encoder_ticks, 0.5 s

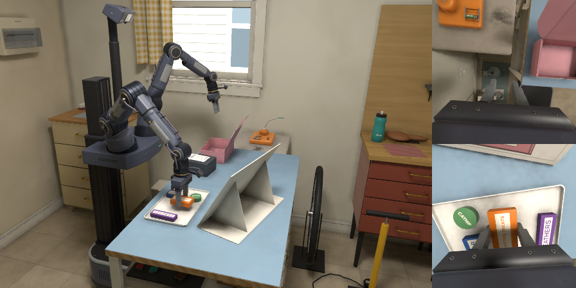R joints 24 46 -2 81 -24 46 -6, 506 -415 40, 0 0 -100, -7 -100 0, 53. L joints -14 21 -64 99 18 50 -56, 400 478 211, 21 0 -98, 0 -100 0, 34. Torso joints 564. Base. Camera 1003 -1628 776, -26 90 -34, 96 28 1
2325,2573,2029,2973,1779,2574,1984,53,1887,2291,1316,3170,2257,2613,1408,34,564,0,0,2048

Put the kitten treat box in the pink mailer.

2235,2499,2024,3051,1776,2594,2062,41,1887,2291,1316,3170,2257,2613,1408,34,564,0,0,2048
